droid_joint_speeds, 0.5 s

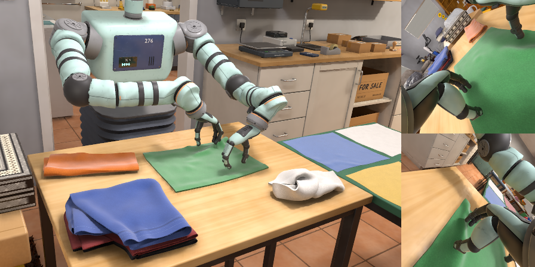R joints 78 27 -68 91 96 -64 3, 458 98 831, 0 0 -100, 3 100 0, 45, tips 12 11 104, 18 69 105, 3 68 105. L joints 67 22 -20 55 102 -104 -31, 620 98 830, 0 0 -100, -5 100 0, 45, tips 12 -11 104, 18 -68 105, 3 -69 105. Torso joints 192. Base. Camera 1412 -520 1311, -79 49 -37, 51 86 6

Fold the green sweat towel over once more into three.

[-0.06, -0.02, -0.02, -0.04, -0.05, 0.04, -0.06, 0.44, 0.000, 0.000, 0.000, 0.000, 0.000, 0.000, 0.000, 0.000, 0.000, -0.02, -0.03, 0.00, -0.07, -0.06, 0.07, -0.10, 0.44, 0.000, 0.000, 0.000, 0.000, 0.000, 0.000, 0.000, 0.000, 0.000, 0.000, 0.000, 0.000, 0.000]
